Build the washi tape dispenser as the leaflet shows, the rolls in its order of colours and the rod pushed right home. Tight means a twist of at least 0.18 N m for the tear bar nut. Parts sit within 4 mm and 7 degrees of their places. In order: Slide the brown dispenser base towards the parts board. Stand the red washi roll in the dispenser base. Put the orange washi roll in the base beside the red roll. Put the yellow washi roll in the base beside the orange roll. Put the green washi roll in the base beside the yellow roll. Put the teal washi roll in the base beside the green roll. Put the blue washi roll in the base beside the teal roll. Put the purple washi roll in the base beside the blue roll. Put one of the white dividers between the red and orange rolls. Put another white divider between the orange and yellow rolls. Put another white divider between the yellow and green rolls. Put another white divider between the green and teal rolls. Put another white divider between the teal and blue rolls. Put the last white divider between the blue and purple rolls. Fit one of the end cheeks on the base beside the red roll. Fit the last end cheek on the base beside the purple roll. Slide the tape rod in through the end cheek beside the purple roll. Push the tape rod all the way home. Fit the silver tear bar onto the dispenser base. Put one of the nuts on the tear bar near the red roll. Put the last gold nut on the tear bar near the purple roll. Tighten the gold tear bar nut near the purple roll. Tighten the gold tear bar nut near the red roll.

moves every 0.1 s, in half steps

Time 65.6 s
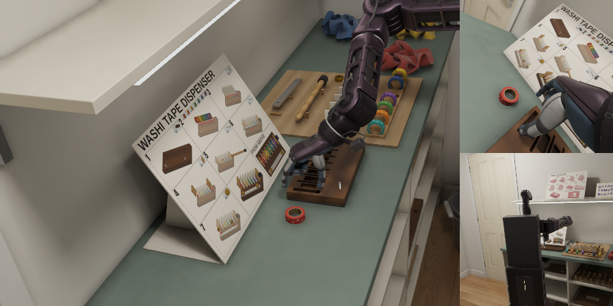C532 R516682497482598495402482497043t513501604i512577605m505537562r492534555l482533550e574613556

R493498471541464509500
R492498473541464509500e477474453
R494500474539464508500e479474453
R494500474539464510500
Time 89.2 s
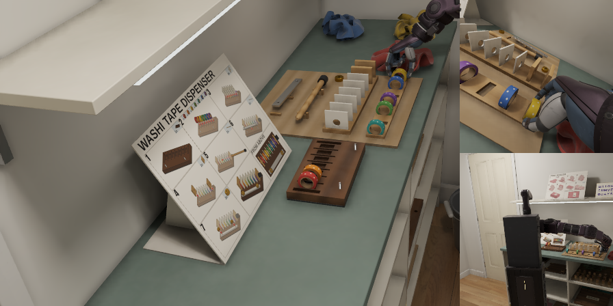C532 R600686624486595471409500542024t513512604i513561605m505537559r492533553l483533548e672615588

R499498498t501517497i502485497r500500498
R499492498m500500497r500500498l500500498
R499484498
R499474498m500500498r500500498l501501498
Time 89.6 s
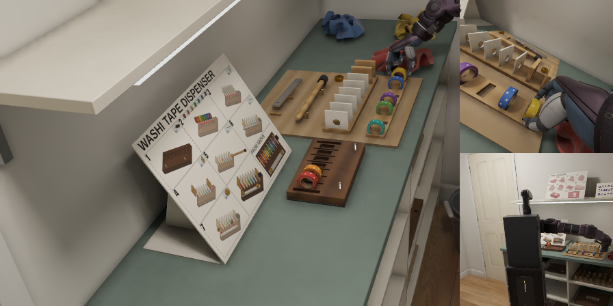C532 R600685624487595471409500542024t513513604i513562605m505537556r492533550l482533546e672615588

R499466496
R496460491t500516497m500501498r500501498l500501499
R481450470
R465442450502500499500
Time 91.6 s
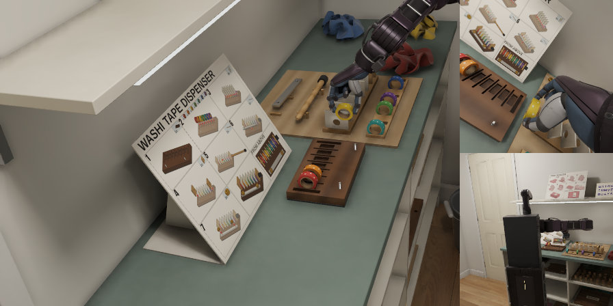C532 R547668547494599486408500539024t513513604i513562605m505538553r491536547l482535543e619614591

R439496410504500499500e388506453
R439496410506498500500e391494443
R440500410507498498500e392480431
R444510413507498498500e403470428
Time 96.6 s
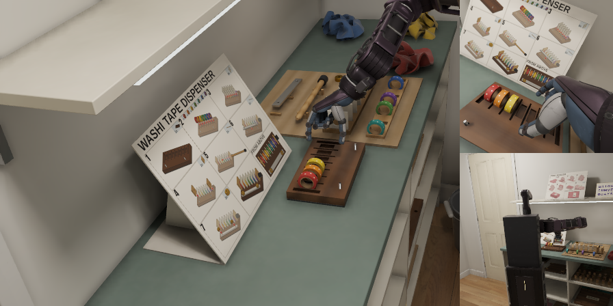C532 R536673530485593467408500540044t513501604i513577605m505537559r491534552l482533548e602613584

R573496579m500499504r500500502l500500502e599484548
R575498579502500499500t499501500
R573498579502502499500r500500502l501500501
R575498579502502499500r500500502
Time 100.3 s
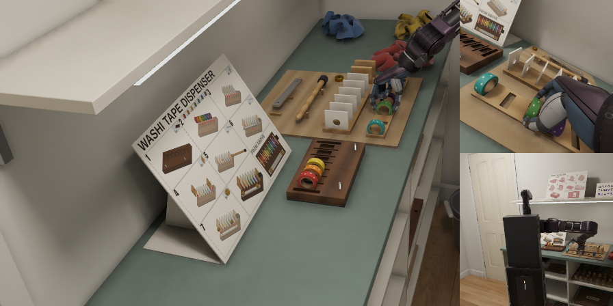C532 R579686579487595471409500542024t513514604i513563605m505536559r492534552l483533547e663610592

R499498498t500516497i502485497r500500498l500500498
R499492498m500500497r500500498l500500498
R498484500
R499474498m500500497r500500498l500501498
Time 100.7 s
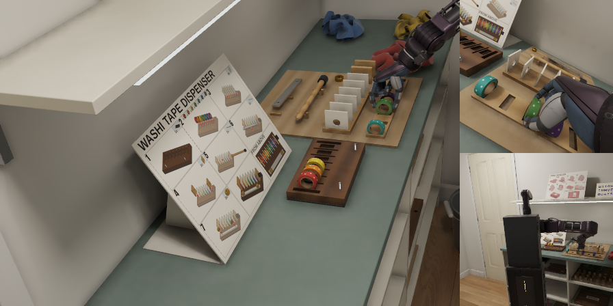C532 R579684579487595471409500542023t512514604i513563606m505536555r492534550l482533545e664610592

R499468496
R494462492t502513498i501487497m500501498r500501498
R477452476502500499500l500501499
R459446452505500497500m500501499
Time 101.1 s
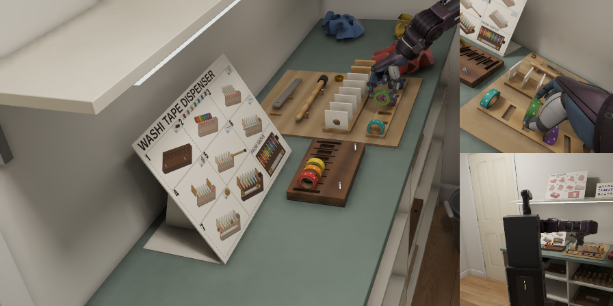C532 R576674575487595473409500542024t513514604i513563605m505537553r492534548l482534544e665608591

R440464435507498498500t501514498r500501499l500501499
R431488424509498496500t501516497i501485497
R426500419509498496500t501514498i501487498
R424502417511498497500t500509499i500492499r500501499
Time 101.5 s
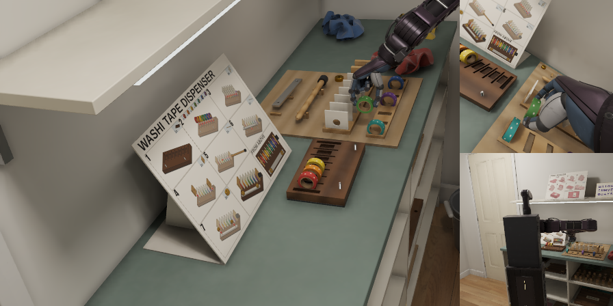C532 R561672560490597479409500541024t513514604i512563605m505538553r492535547l482535543e646610595

R426502417511498497500t500507499i501493499e363498494
R428502419509498496500m500500501r500501500e365496478
R426500419509498496500r500500501l500500501
R428502418509498496500
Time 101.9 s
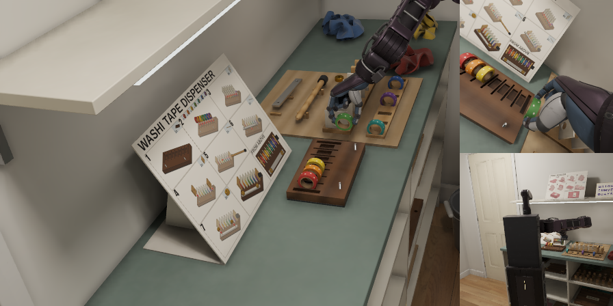C532 R545672543494599486408500540025t513513604i513563605m505538554r492536548l482535543e616610591

R428502418509498496500
R430504420509498496500
R436514426509498496500e407504435
R448526437507498498500t500508499m500500501e425508437
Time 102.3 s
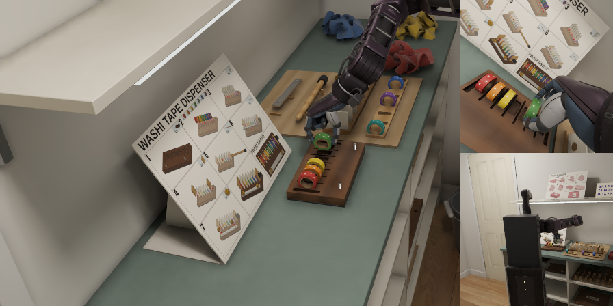C532 R531675527497600493408500539025t513513604i513563605m505538554r492536548l481535544e592611577

R470534463t500510499i501491498
R491532485t500511499i501489498m500500499
R500518498t501510499i501491499r499500499l501500499
Rt500507499i500493499m500500499
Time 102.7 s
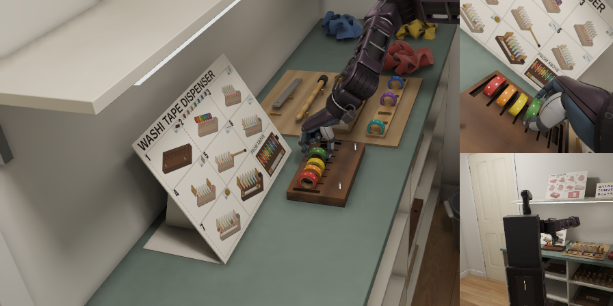C532 R528680524497600493408500538024t513514605i513563605m505538553r491536548l482535543e587614572

R500500498502500500500m500500501r499500500l501500500
Rr500500501l500500501
Ri501493499
hold
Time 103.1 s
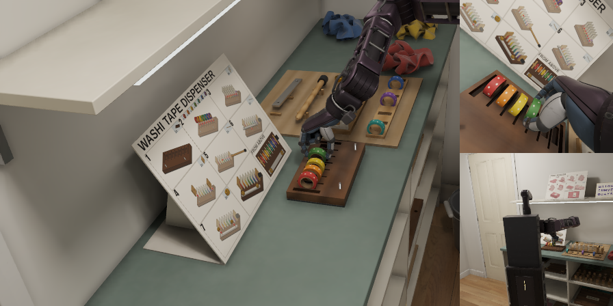C532 R528680524497600494408500538025t512513604i512563605m505538554r491536548l482535544e586614572

hold
R504498499
hold
R504498499
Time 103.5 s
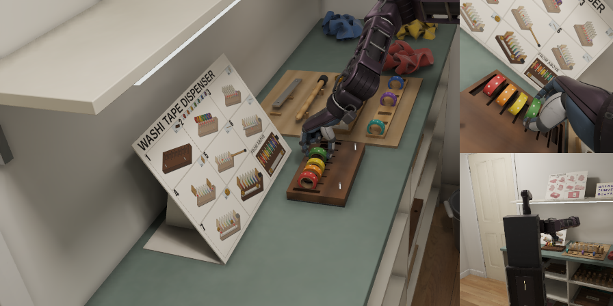C532 R528680524497600494408500538025t512513604i512563605m505538554r491536548l482535544e587614572

hold
hold
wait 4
R499500498496500501500
R499502498493500504500
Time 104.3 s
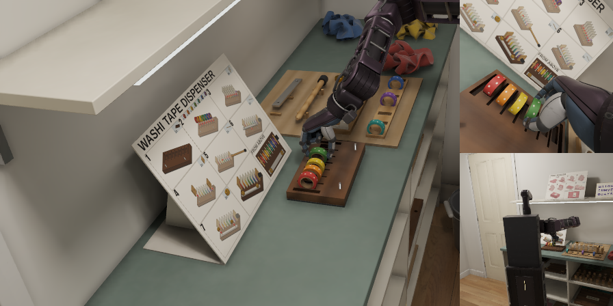C532 R528680524497600492408500538025t512513604i512563605m505538554r491536548l482535544e587614572

R499502498490500506500
R499502498491500504500
hold
R501500496500500502500
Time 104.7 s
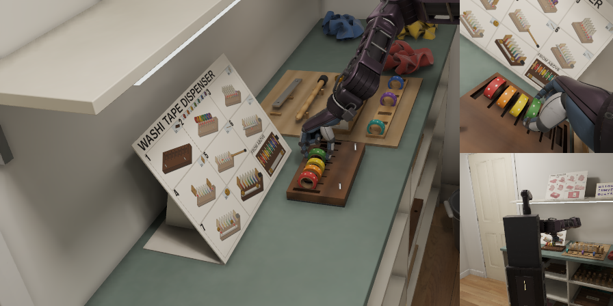C532 R528681524494599487408500539025t512513604i512563605m505538554r491536548l482535544e589615574

R501502494
R500504494
R500506494498500501500
R499506496493500502500
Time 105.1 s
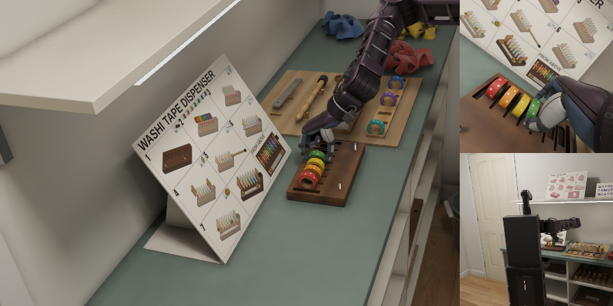C532 R528682523493599486408499538025t512513604i512563605m505538554r491536548l482535544e588616573

R502506500486500507500
R504506507477500511500
R506506510472500511500
R506508508477500509500
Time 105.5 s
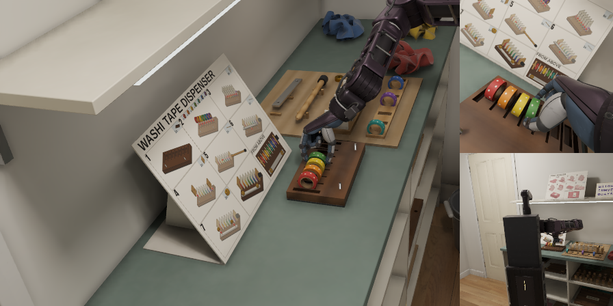C532 R528683524487595471408499539025t512513604i512563605m505538554r491536548l482535544e595620578

R505504503486500507500
R502502499
Rt501508499i501492499
hold
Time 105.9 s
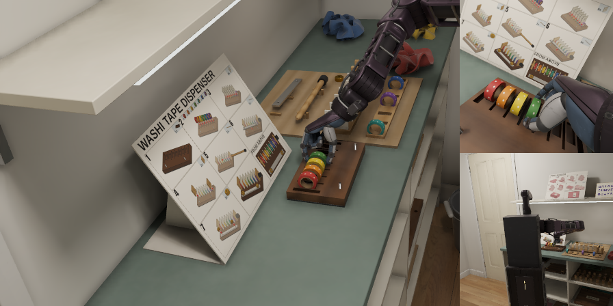C532 R528684524485593465408499539025t512513604i512563605m505538554r491536548l482535544e597621580

Rt501507499i501493499
R500500498t500502500i500498500
R500498498t500499500i500501500
Rt500497500i500503500
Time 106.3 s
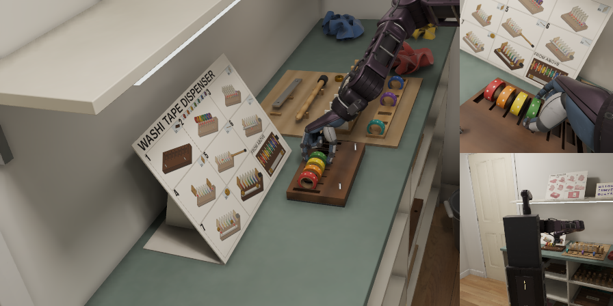C532 R528684524485593466408499539026t512512604i512565605m505538554r491536548l482535544e597621580

R500498498t500495500i500505500
R500486498t500487500i500513500m500499504r500498502l500500501e500486502
R504472501t500490500i500511500m500500505r500499504l501498504
R520464511t500494500m500500505
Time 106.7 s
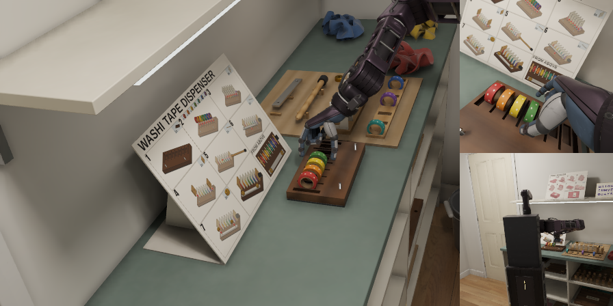C532 R529680525485593466408499539043t512502604i512577606m505537558r491534551l482534546e598619580

R537464526502500499500m500500504r500500503l500500503
R557476544502502499500m500499503l500500501
R573492554502502499500r500500502l500500501
R580498560502502499500m500500501l500500501
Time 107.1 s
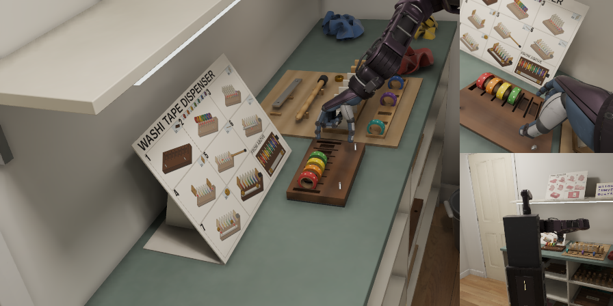C532 R542676535485593467408499540043t512501605i512577605m505536562r491534554l482533549e610615588

R580500560503502497500r500500502l500500501
R578500559503502497500
R576498557503502497500
R576498557504502499500
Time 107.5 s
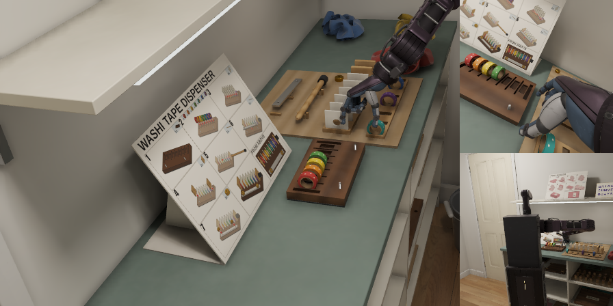C532 R559676548486594470409500542044t512501605i512577605m505537562r491534555l482533549e631613594

R570500551
R550500538502500499500
R531500523
R514500510500500498500
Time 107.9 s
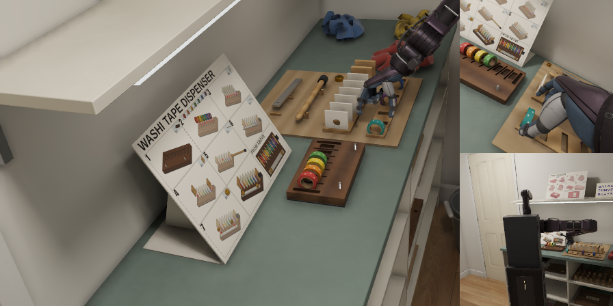C532 R569676556486595471409499542044t512501605i512577605m505537562r491534555l482533549e648610595

hold
hold
hold
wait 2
R497500497
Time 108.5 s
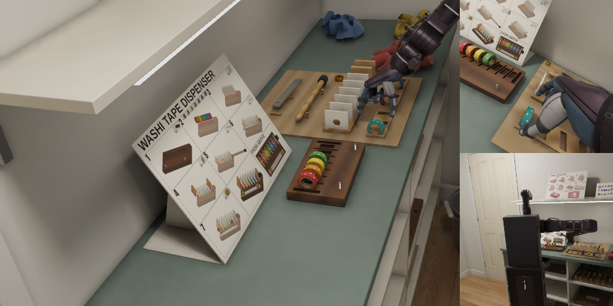C532 R569676556487595471409500542044t512501605i512577605m505537562r491534555l482533549e648610595

hold
hold
hold
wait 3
R500510498t500511500i500489500l501499501
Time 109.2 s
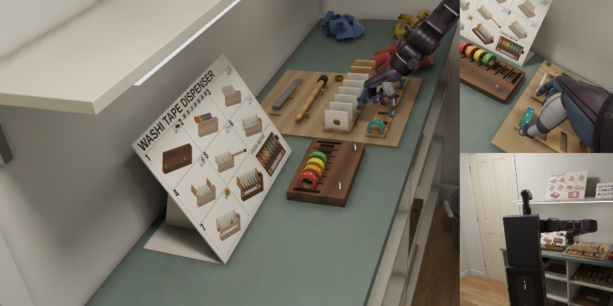C532 R568676556486595471409500542043t512501605i512577606m505537562r491534555l482533549e648610595

R500520498
R502532499t500510500i500490500
R502540499500502498500t500508500
R502538499t500507500i500495500
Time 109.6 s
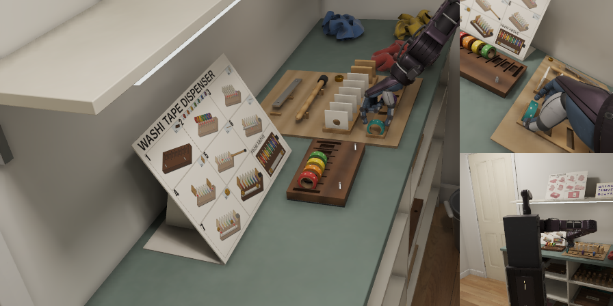C532 R569684556487595471410501543024t512514605i512565606m505537562r491534555l482532550e645611595

R501526496t500501500i500495500
R500512498502500500500i500498500
Rt501506499i501492499m500500499r500500499l500501499
Rt501513498i501488498m500500497r500500497l500500498
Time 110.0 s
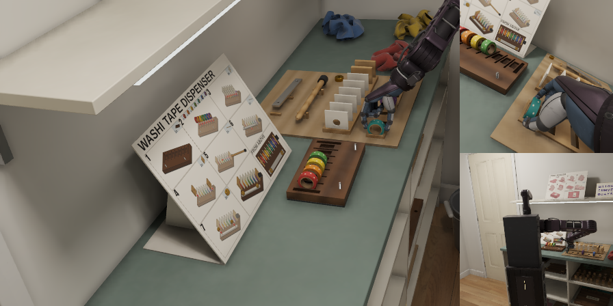C532 R569686556487595472410500543024t513514605i513564606m505537562r491534555l482533550e644612595

Rt501516497i502485497
Rm500500497l501500498
Rt501516497i502483497m500500497r500500498l501500498
R500498498r500500498
R499492498i501483496m500500497r500500498l500500498
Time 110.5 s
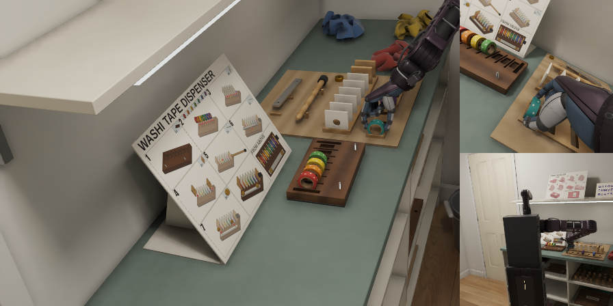C532 R569686556487595472410500543023t513515604i513563606m505537557r492534552l483533547e644612595

R499482498
R499474498m500500498r500500498l500500498
R497472497m500500498r500500498
R488472491
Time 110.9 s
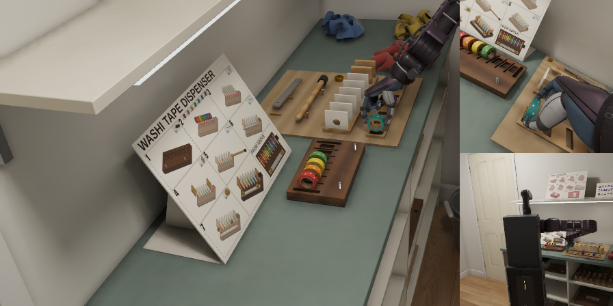C532 R569681556487595472410500543023t513514605i512563605m505537555r492534549l482533545e645611595

R471480478504500499500t500516497m500501498r500501498l500501499
R453490465509498496500
R434496452512498495500e395508492
R421498445514498495500
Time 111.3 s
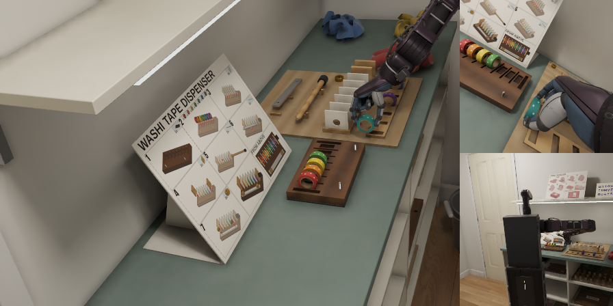C532 R559679549489597477409500542024t512514605i512563605m505538553r492535548l482534544e631613594

R415496443514498493500
R415498439514498493500r500501499l500501499
R418498440514496495500
R422498443514496495500e397498443
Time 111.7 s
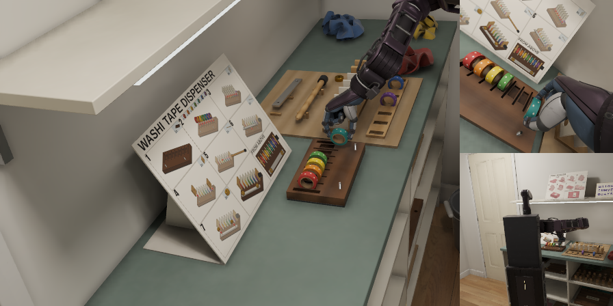C532 R541678537494599487408500540024t512514605i512563605m505538553r492536547l482535543e605614585

R439498455511498497500e424494451
R457500468509500498500
R478508482504500499500
R492516492
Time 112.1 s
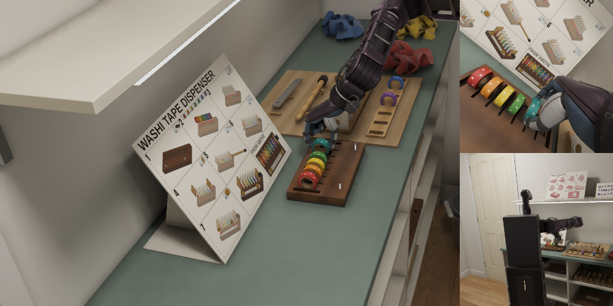C532 R531679530497600493408500539024t512514605i512563605m505538553r492536547l482535543e592614577

hold
R502504499
hold
hold
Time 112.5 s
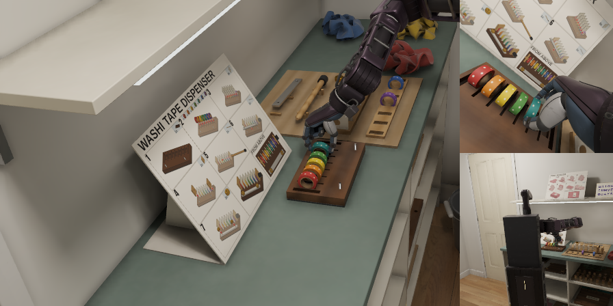C532 R531681530497600493408500539024t512514605i512563605m505538553r492536547l482535543e592615577

hold
hold
R502498499
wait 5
R500498498495500503500t499516497i503484497
R501498496490500506500
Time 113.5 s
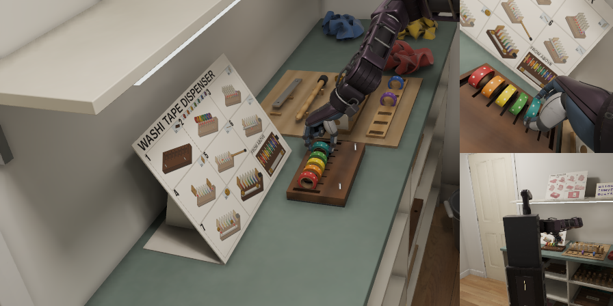C532 R531681530496599491408500539024t511514604i513563606m505538553r492536547l482535543e593615577

R501502496493500504500
R500504494
R500506492498498501500t502516497
R500506494493498502500
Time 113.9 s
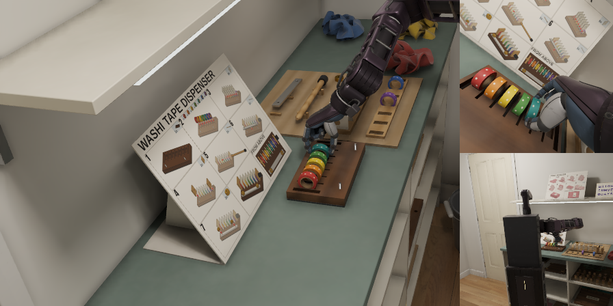C532 R530682529494599487408499538023t510515604i513563606m505538553r492536547l482535543e593616578

R502506500484500506500t504516497
R504508507477500511500
R508508510472500511500
R506506508477500511500
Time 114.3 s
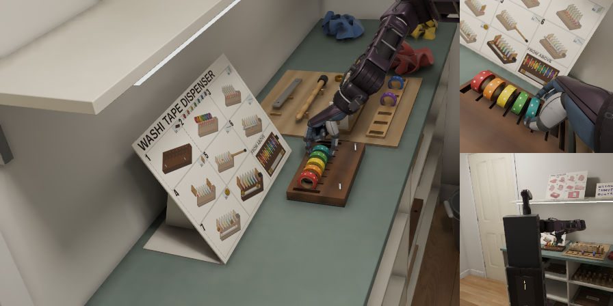C532 R531683531487595470408500539024t512515604i513563606m505538553r492536547l482535543e600619582

R503504503486500507500
hold
hold
hold
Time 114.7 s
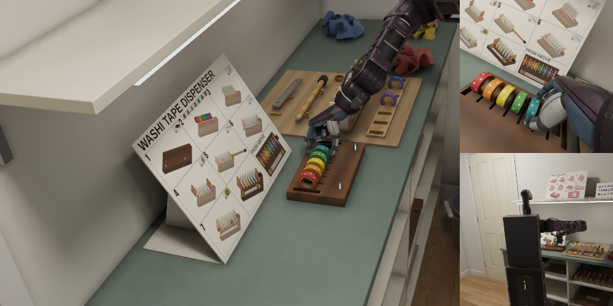C532 R531684531485593466408499539024t512514604i513563606m505538553r492536547l482535543e603620583

hold
hold
R499502498
hold
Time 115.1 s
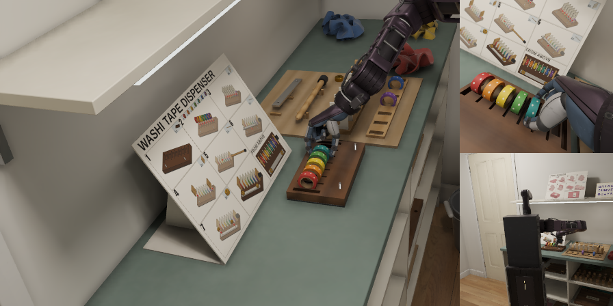C532 R531684531485593466408499539024t512514605i513563606m505538553r492536547l482535543e603620583

hold
R500500498t502512498i501488498
Rt501504500i500496500
R499498498t500499500i500501500
R500496498t499497500i500503500
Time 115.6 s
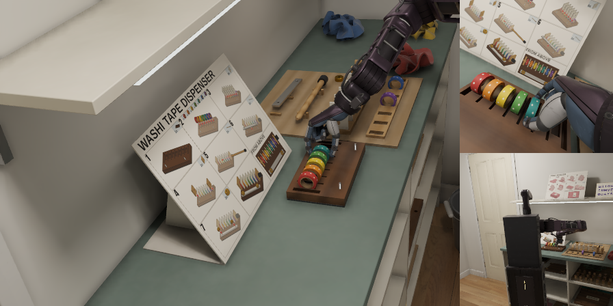C532 R531684531485593466408499539025t512513605i513564606m505538553r492536547l482535543e603620583

R502484499t500495500i501505500
R505466503t500486499i500514499m500499504r500500503l500500502e506476508
R521450524t501490500i500511500m500500505r500499503l500499503
R539444547m500500505r500498506l501498505
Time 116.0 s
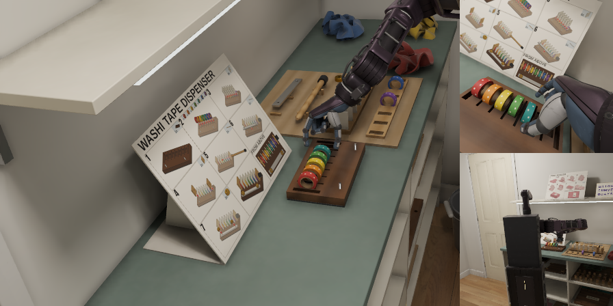C532 R532679532485593467408499539039t512504604i513574606m505537555r492535548l482535544e606616586

R555460566502502499500i499501500m500500505r500500503l500499503
R564484579m500499504r500500503l500500503
R567496583m500499504r500500502l500500501
R569498584r500499503l500500501
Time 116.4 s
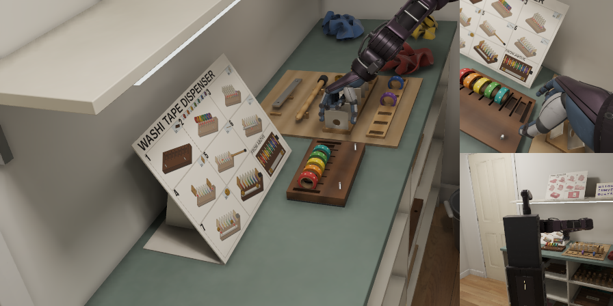C532 R546672550485593468408499540043t513501605i512577606m505536561r492534553l482533548e626612593

R567498583502500499500r500500502l500500501
R567500583502502499500r500500501
R567500583l501500501
R567498583
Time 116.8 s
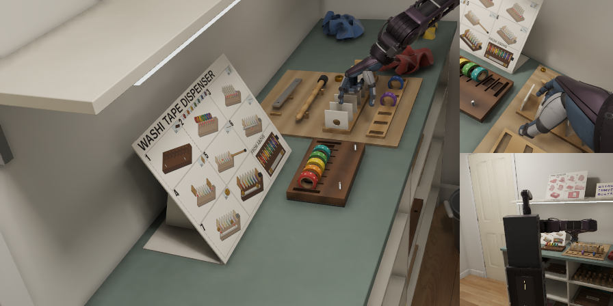C532 R561672568486594469409499540043t513501605i512577606m505536562r492534555l482533549e649610595

R567498585502500499500
R567500583e576490484
R565500583502502499500e567492482
R565498583502502499500e555490479
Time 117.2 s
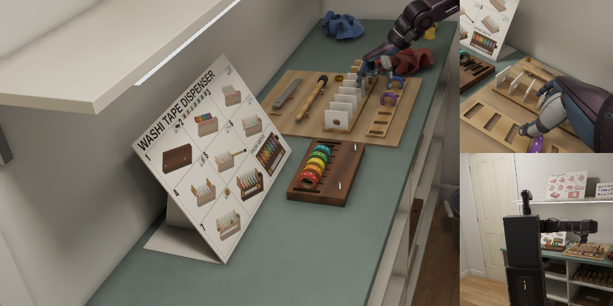C532 R575672587486594470409499541043t513501605i512577606m505536562r492534555l482533550e666607591

R565498583e548492481
R565500583502500499500e544502482
R562500580502500499500e535512484
R558504573502500499500e529520485
